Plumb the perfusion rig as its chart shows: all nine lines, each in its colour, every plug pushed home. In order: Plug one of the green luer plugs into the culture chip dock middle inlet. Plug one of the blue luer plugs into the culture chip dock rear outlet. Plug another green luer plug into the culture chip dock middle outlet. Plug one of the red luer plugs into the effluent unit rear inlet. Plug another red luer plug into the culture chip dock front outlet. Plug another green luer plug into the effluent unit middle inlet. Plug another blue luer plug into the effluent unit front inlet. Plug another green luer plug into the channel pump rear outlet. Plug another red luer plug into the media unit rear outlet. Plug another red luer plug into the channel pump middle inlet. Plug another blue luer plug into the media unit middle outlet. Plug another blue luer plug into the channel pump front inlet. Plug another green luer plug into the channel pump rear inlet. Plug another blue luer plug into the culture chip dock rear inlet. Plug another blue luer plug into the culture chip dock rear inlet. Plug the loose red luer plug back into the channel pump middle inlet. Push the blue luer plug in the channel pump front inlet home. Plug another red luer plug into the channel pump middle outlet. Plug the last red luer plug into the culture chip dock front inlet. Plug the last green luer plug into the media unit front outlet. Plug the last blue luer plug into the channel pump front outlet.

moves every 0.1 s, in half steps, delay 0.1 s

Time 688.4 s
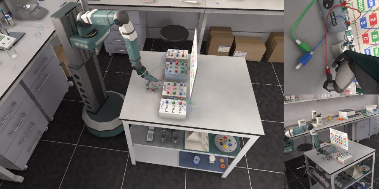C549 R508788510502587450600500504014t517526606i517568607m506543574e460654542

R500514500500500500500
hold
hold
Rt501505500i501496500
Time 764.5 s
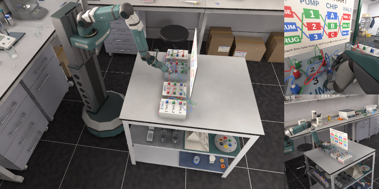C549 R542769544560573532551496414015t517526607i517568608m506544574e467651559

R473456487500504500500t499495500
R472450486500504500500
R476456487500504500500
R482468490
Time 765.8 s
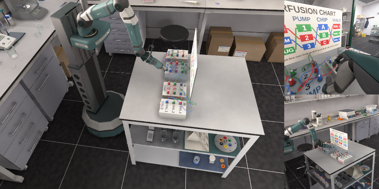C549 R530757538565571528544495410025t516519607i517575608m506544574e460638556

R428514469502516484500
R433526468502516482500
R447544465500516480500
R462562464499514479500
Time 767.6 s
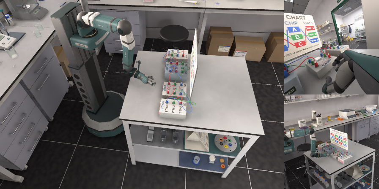C549 R512777523586549512522486403025t516519607i517575608m506544574e463670541

done
